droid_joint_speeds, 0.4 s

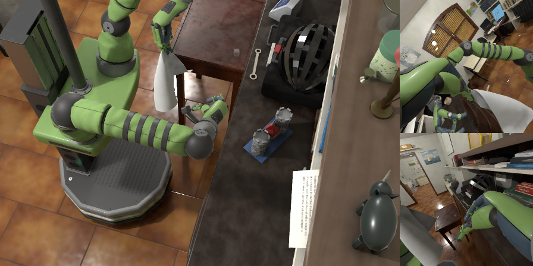R joints 10 19 10 72 36 89 -36, 552 -193 1386, -49 52 -70, 66 75 9, 20, tips 17 16 147, 15 68 144, 6 33 82. L joints -8 24 53 68 9 77 -67, 417 -107 1502, 13 -35 -93, 49 84 -24, 0, tips 16 -29 147, 15 -42 144, 7 -37 67. Torso joints 527. Camera 739 -908 2548, -13 47 -88, 96 28 1

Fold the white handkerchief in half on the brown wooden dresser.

[-0.07, 0.14, 0.05, -0.15, -0.02, 0.09, 0.00, 0.83, 0.000, 0.000, 0.000, 0.000, 0.000, 0.000, 0.000, 0.000, 0.000, 0.00, 0.25, 0.18, -0.18, 0.04, 0.42, -0.31, 1.00, 0.000, -0.002, 0.000, 0.000, 0.000, 0.000, 0.000, 0.000, 0.000, 0.000]
